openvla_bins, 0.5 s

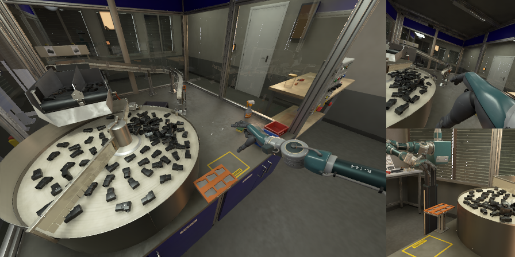R 200 41 589, -53 31 79, -8 -94 32, 96, tips 15 -12 123, 23 106 124, 6 106 125, -10 40 66, -21 39 60. Base. Camera 1537, 0 -80 -60

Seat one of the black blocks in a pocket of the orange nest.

44 116 171 108 136 180 255 128 128 128 128 128 128 128 128 128 128 128 128 128 128 128 128 128 128
